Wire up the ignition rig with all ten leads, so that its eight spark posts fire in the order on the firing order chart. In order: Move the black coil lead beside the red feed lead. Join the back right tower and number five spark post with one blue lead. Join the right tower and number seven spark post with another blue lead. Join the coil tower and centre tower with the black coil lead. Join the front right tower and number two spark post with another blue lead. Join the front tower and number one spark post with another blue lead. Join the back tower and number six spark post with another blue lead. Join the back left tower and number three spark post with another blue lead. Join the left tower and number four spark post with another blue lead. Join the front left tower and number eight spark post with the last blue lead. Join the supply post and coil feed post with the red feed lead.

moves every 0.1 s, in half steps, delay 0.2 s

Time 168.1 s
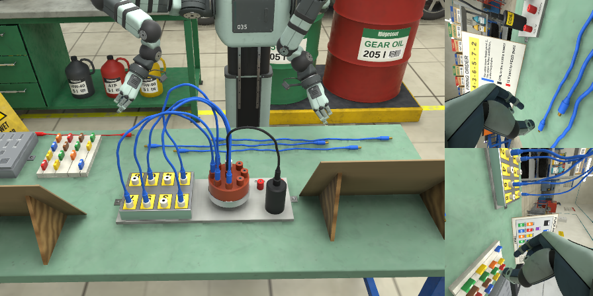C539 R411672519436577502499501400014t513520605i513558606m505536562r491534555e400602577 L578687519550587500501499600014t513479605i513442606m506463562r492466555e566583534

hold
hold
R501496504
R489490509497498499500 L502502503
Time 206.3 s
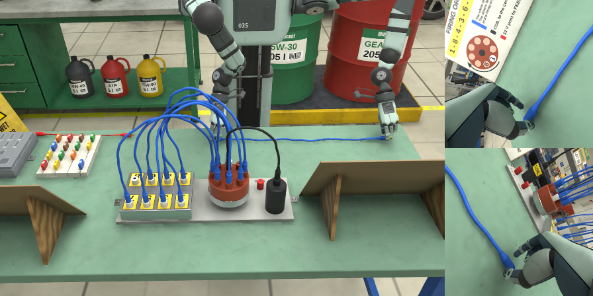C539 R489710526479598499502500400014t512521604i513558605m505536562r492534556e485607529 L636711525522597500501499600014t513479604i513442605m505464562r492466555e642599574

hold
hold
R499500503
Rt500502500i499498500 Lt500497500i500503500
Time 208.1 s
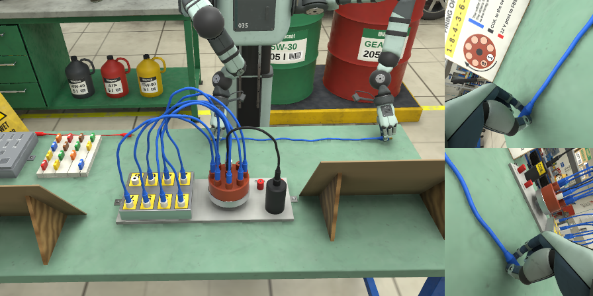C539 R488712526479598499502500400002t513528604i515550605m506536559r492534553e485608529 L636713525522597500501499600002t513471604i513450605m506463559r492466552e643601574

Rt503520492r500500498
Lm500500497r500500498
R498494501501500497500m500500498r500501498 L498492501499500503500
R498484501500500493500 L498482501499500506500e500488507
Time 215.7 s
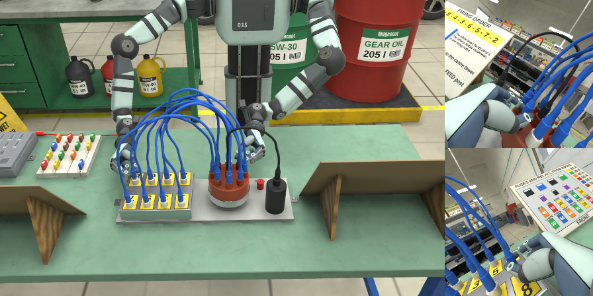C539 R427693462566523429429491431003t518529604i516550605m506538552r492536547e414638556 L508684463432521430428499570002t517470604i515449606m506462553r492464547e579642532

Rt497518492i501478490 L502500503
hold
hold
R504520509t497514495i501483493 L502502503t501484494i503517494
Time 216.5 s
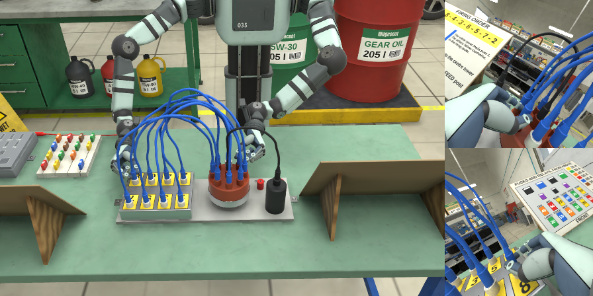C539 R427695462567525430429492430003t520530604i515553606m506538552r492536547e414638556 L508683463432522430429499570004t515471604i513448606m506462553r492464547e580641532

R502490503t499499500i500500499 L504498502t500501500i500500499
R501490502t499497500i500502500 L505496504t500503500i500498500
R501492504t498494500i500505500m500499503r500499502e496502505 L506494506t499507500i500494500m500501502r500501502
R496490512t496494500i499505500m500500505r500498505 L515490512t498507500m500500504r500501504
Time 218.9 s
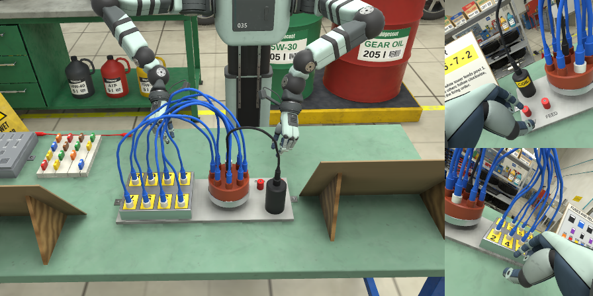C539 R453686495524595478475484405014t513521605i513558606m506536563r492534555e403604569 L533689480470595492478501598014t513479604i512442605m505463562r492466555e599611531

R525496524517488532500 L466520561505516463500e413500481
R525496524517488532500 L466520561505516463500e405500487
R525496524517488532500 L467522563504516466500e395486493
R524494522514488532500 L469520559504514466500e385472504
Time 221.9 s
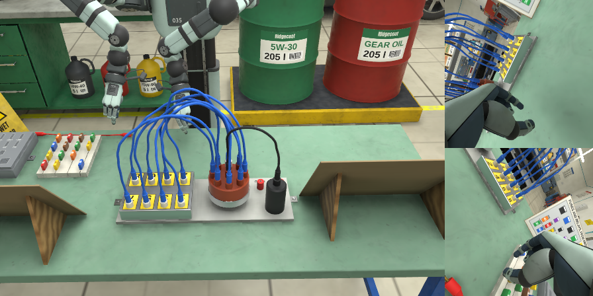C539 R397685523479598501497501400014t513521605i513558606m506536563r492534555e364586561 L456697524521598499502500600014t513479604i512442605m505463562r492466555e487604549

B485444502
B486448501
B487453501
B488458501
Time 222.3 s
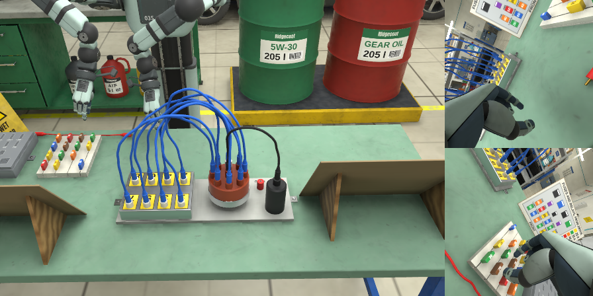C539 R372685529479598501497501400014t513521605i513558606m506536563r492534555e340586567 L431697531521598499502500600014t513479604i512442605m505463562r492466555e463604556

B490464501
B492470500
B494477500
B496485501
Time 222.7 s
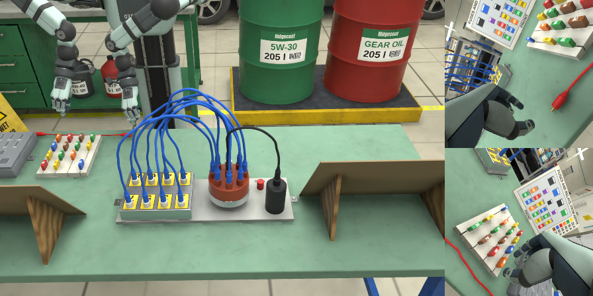C539 R356685533479598501498501400014t513521605i513558606m506536563r492534555e327586570 L415697535521598499502500600014t513479604i512442605m505463562r492466555e450604560

B498493500
hold
hold
hold
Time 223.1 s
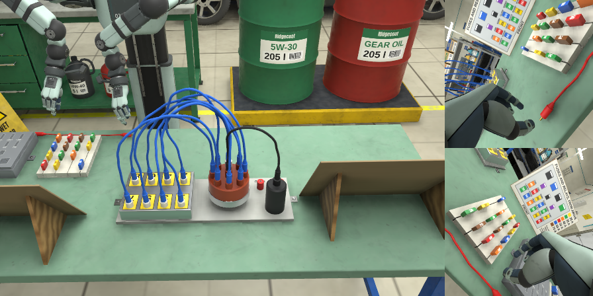C539 R349685535479598501498501400014t513521605i513558606m506536563r492534555e320586572 L408697536521598499502500600014t513479604i512442605m505463562r492466555e443604561

hold
R498500504
R501504504 L501504502
R503512505500502500500 L502512499500502500500e494500502
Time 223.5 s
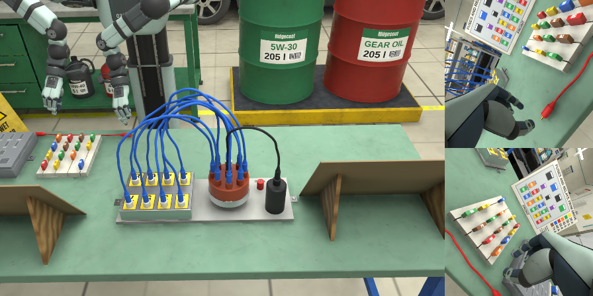C539 R350685535479598501498501400014t513521605i513558606m506536563r492534555e319586572 L409697536521598499502500600014t513479604i512442605m505463562r492466555e443604561

R503520505 L503520498e488500503
R502526506498502501500 L502524499500502500500e488504503
R501524504 L500522500
R501516502 L499516503
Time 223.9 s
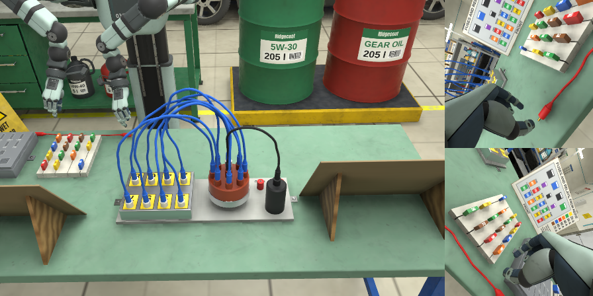C539 R349688535479598501497501400014t513521605i513558606m506536563r492534555e320588571 L408700536521598499503500600014t513479604i512442605m505463562r492466555e441605562

R503506501
hold
hold
R502498503
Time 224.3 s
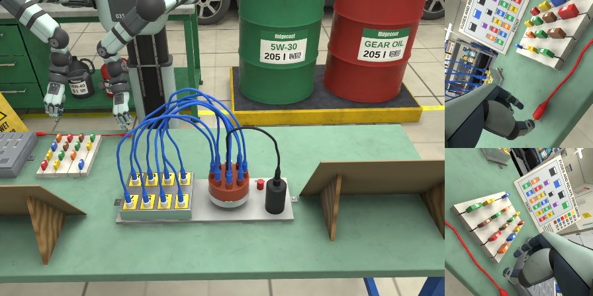C539 R349691535479598501496500400014t513521605i513558606m506536563r492534555e321591569 L408704536522598499503500600014t513479604i512442605m505463562r492466555e439606562

L501500502
L497510499498502501500
L494518499
L494524499
L493528500501502502500
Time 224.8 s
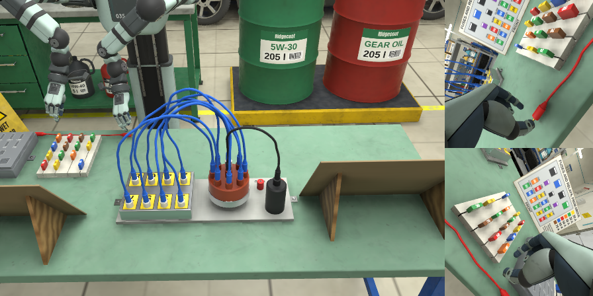C539 R349691535479598501496500400014t513521605i513558606m506536563r492534555e321591569 L408705536521598499504501600014t513479604i512442605m505463562r492466555e439607562

L497524499
L501518502
L502512503
L501510502
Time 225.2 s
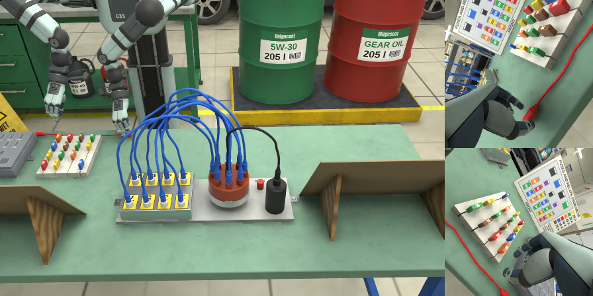C539 R349691535479598501496500400014t513521605i513558606m506536563r492534555e321591569 L406711535521598499505500600014t513479604i512442605m505463562r492466555e438612562

hold
hold
hold
Lt500497500i501504500
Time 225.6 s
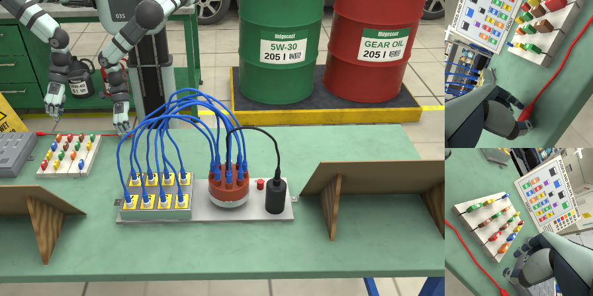C539 R349691535479598501496500400014t513521605i513558606m506536563r492534555e321591569 L406713535521598499505500600014t513479604i512442605m505463562r492466555e437613562

Lt500496500i501506500
Lt500496500
Lt499496500i500506500
L502500503t499497500i500506500
Lt500496500i501506500
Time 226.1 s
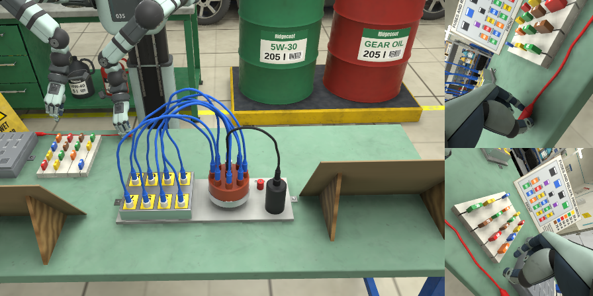C539 R349691535479598501496500400014t513521605i513558606m506536563r492534555e321591569 L406712535521598499505500600007t513475604i513447606m505463562r492466555e437613562

Lt500499500i500502499
Lt501492498i502510497m500500499r500500499
Lt502484494i503517493m500500497r500500498
Lt502478491i504522490
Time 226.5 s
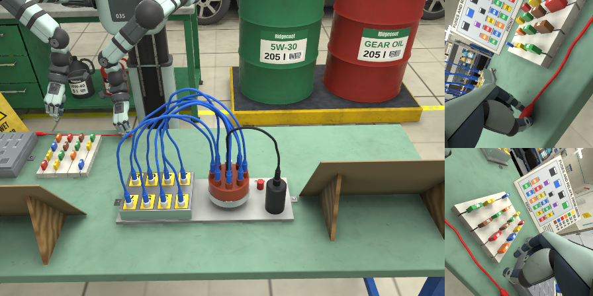C539 R349691535479598501496500400014t513521605i513558606m506536563r492534555e321591569 L406712535521598498505500600005t513474605i513450606m505463562r492466555e437613562

Lm500500497r500500498
Lt502479492i503523490m500500497r500500498
Lt502482494i503520492r500500498
Lt502484495i502517493m500500497r500500498
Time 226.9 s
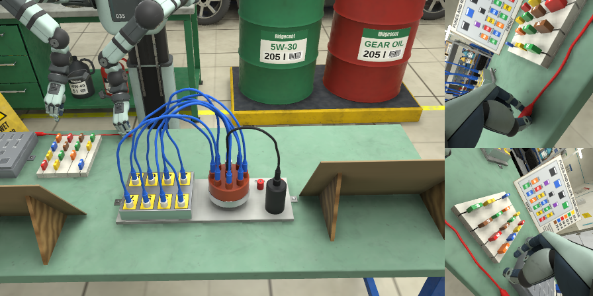C539 R349691535479598501496500400014t513521605i513558606m506536563r492534555e321591569 L406712535521598498505500600002t512472604i514451605m505463558r492466553e437613562

Lt503482493i502519491r500500498
L504496502i503518492m500500498r500500498
L507486503t503484494i503515494m500500498r500500498
L518478502t503486496i498513495m500500498r500500498
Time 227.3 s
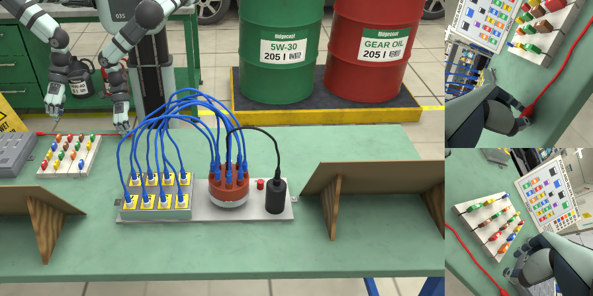C539 R349691535479598501496500400014t513521605i513558606m506536563r492534555e321591569 L406712535521598499505500600002t512473604i518452606m505463556r492466550e437613562

L536474500498500501500t505491498i493510496m500500498r500499498
R507498503 L557478498t507491498m500499498
R512498504 L574488499i499511496
R528498506 L584494500i501510496r500499499e567486489
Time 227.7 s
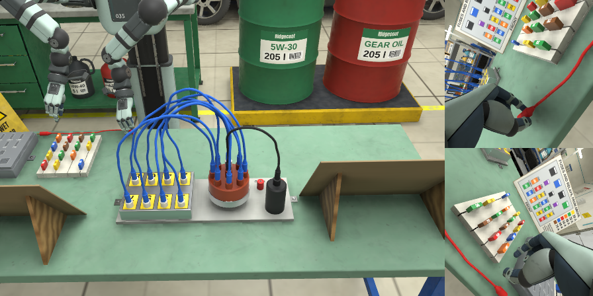C539 R349691535479598501496500400014t513521605i513558606m506536563r492534555e322591569 L413708535520598498505501600004t513473605i514451606m505463553r492465548e443608561

R545500506 L588498502e577488492
R559500506 L589500501
R570500508 L592502501t499489496i501509497r499499500
R575500508 L589500501500498500500
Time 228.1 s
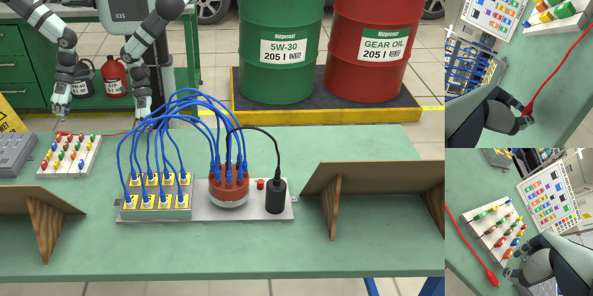C539 R356692536479598501496500400014t513521605i513558606m506536563r492534555e328591566 L429707534520598498505501600004t516473605i513451605m505462552r492465547e455605559

R575502508 L589500504
R573502509 L588500502
R573500509e571514491 L588500502
R574502506e573508497 L587498500
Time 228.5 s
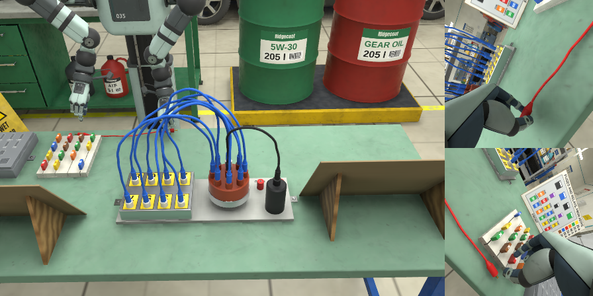C539 R374692537479598501496500400014t513521605i513558606m506536563r492534555e350592561 L451708534520598498504501600004t514473604i513450606m505462552r491464547e476601561

R573506505e580500505 L587498500
R569508500e575504508 L585498501
R563512494e555520504 L580500502
R550514493e540524502 L566500502
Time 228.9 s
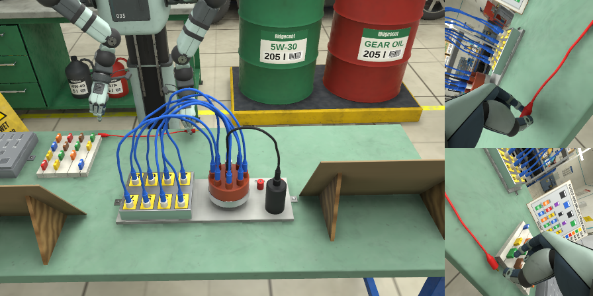C539 R388693537479598501496500400014t513521605i513558606m506536563r492534555e363593560 L468708533521598498504501600004t514473604i513450606m505462552r491464547e489598566

R534512494 L546498501t500490497i502511496
R518508498 L524498501
R504502499
L501498502
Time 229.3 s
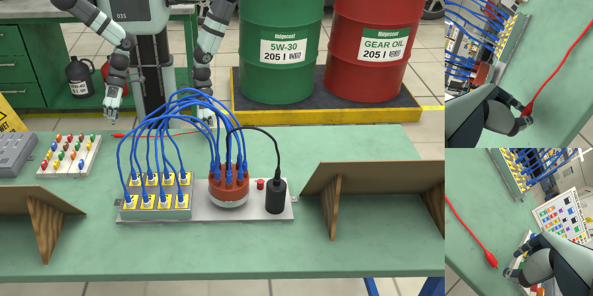C539 R399696536479598501496500400014t513521605i513558606m506536563r492534555e373597561 L482708533521598499504501600004t514473604i513451606m505462552r491464547e502597573

hold
L498498501
R499500503500502500500
Lt499490497
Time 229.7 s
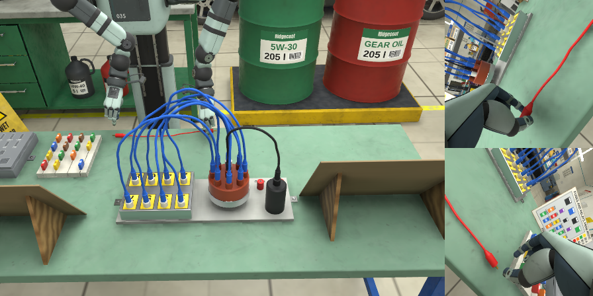C539 R399696535479598501496500400014t513521605i513558606m506536563r492534555e373597561 L482708533521598499504501600004t514473604i513451605m505462552r491464547e502597573

hold
R498504501
R500514500
R502528499
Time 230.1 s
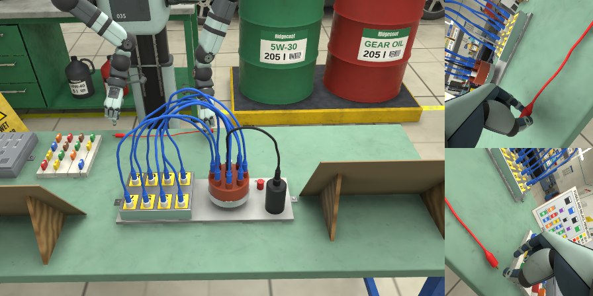C539 R399697535479598501495500400014t513521605i513558606m506536563r492534555e374597561 L482708533521598499504501600004t513473604i513451605m505462552r491464547e502597573

R502536496
R504540495499502498500
R505538497
R502534499
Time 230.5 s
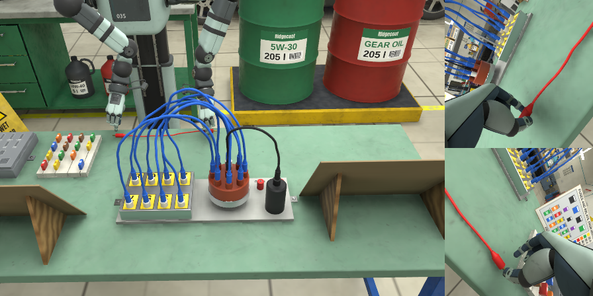C539 R400704534479598501494500400014t513521605i513558606m506536563r492534555e376603561 L482708533521598499504501600004t513473604i513451605m505462552r491464547e502597573

R500526500
R499518503
R498512501
R497508502
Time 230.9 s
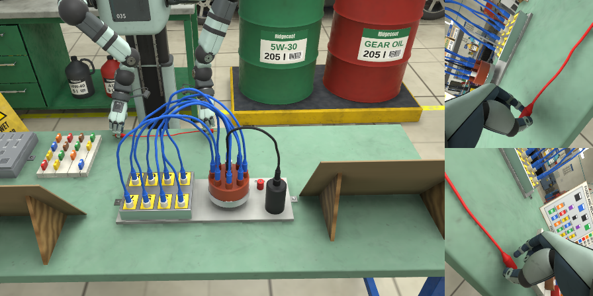C539 R400710534479598501494500400014t513521605i513558606m506536563r492534555e378608561 L482708533521598499504501600004t513473604i513451605m505462552r491464547e502597573

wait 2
Rt500502500i500498500
Rt500505500i500494500
hold
Rt500505500i500494500
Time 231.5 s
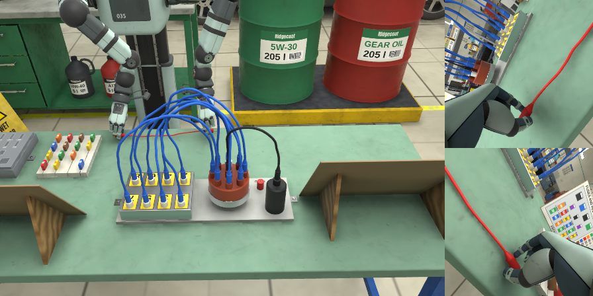C539 R400711534479598501494500400014t513521604i513558606m506536563r492534555e378609561 L482708533521598499504501600004t513473604i513451605m505462552r491464547e502597573

R499500503t500504500i501493500
Rt500504500i501493500
Rt500501500
Rt501508497i502490496m500500499r500500499
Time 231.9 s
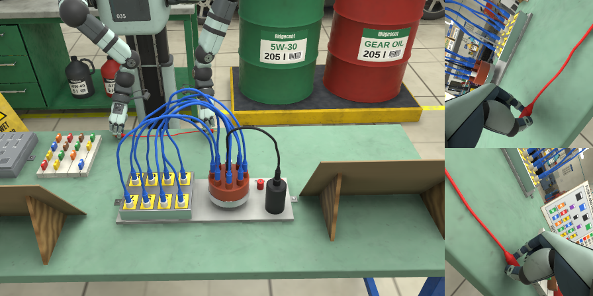C539 R400711534479598501494500400005t513526605i513552606m506536563r492534555e378609561 L482708533521598499504501600004t513473604i513451605m505462552r491464547e502597573

Rt501517494i503482492m500500497r500500498
Rt502524490i504477488
Rt502520493i504482492m500500497r500500497
Rt502513496i502489496m500500497
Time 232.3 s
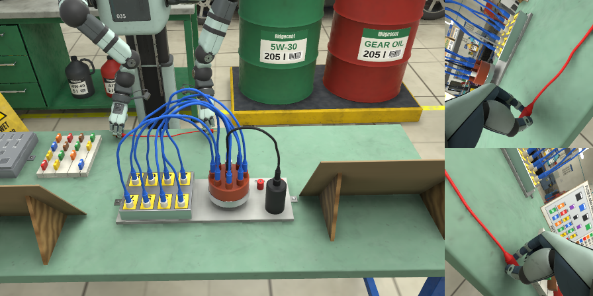C539 R400711534479598501494500400004t513527604i513549606m506536562r492534555e378609561 L482708533521598499504501600004t513473604i513451605m505462552r491464547e502597573

Rt502512496i502490496r500500498
Rt502511497i502491497m500500497r500500498
Rt502513496i502488496r500500498
Rt502515495i502486495m500500497r500500498
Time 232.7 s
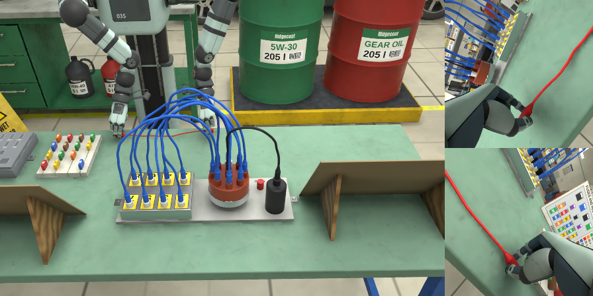C539 R400711534479598501494500400003t513527604i514549605m506537557r492534551e378609561 L482708533521598499504501600004t513473604i513451605m505462552r491464547e502597573

Rt502518493i502484493r500501498
R498492501501500497500t502519493i503483493m500500498r500501498 L498490501501498502500
R498480501498502494500t502512496i502489496m500500498 L498480501499498506500
R498466501496502486500t501510497i501490497m500501498r500501498 L499468498496500512500
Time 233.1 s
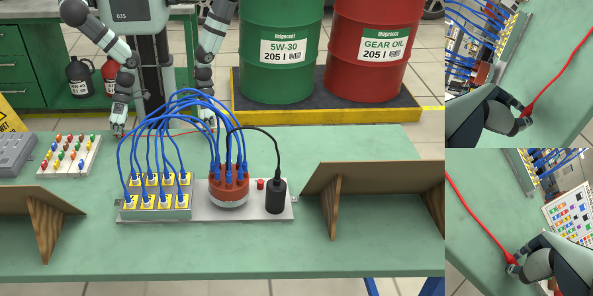C539 R401711534480598501494500400003t513528604i513549605m506537555r492534549e377609560 L482708533520598499503500600004t513473604i513451605m505462552r491464547e502596573

R501456502491502479500 L498460494492502520500
R503458498488504474500r500501499 L498464487489502527500
R506470494485508469500i502489496 L502476477488502529500
R507482488483510468500 L503488469485502532500
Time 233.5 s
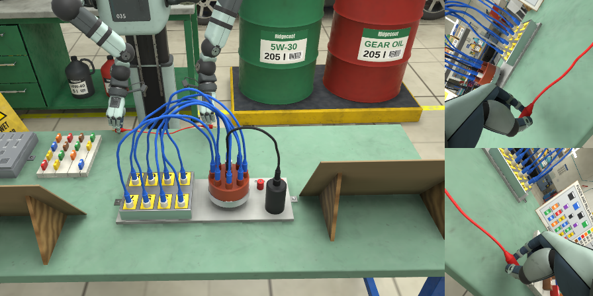C539 R401704533491600497492496400004t513528604i513550606m506538553r492535547e374604560 L482701532509599495503505600004t513473604i513451605m505462552r491464547e507593579

R508490487483512468500 L503494465485502532500
R508490487483514468500 L503494465485502532500t501488496i502512496
R511486488482514469500 L501490466485500532500t501490497i502510497
R514484488482514469500e489522495 L500488467486498533500t501489497
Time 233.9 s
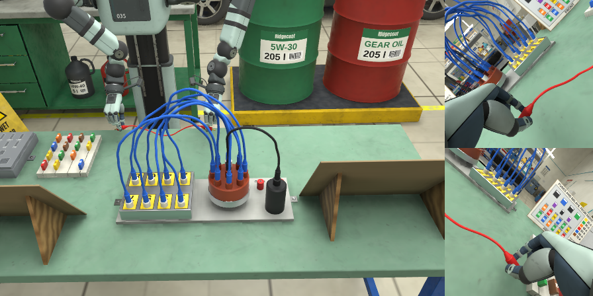C539 R404700529516597482480485403004t513527604i513550606m506538553r492536547e367603559 L482699523483597484502516599004t513473604i513451605m505462552r491464547e518599587

R514482488482514469500 L500488467488498532500t501490497i501511496
R514480486481516472500 L497486466488498532500
R517480486483518471500 L495484467491496533500
R520482487483518471500 L495486470492496532500
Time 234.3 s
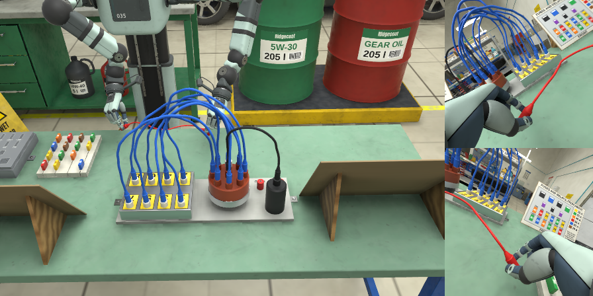C539 R408696525533588466466478409004t513527604i513550606m506538553r492536547e366608558 L481697515461589475496525597004t513473604i513451606m505462552r491464547e521606589

R522486486483518471500 L495488470492496532500
R522492486481518472500t502511497 L493492471493494533500
R522498486482518473500t502510497 L490498473495494532500
R518504491488514479500t502511497e528538513 L491502479497496524500
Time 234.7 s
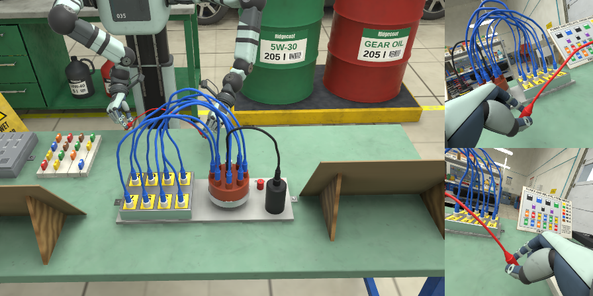C539 R412693522544576452450476417004t513527604i513550606m506538553r492536547e368614558 L480694509444577470487528595004t513473604i513451606m505462552r491464547e521612588

R513504494492510484500i501490497e533516509 L494502487498498516500
R506502498494506492500e524508508 L496500493498498508500
hold
hold
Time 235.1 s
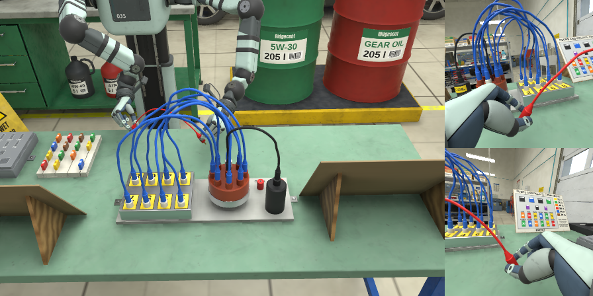C539 R416694518548565441439476424004t514528604i513550606m506538553r492536547e375623560 L478695504433566467480526594004t513473604i513451606m505462552r491464547e519619586

hold
hold
hold
R498498504t500509497i502489496 L497498502
R495498503e506490501 L494498502
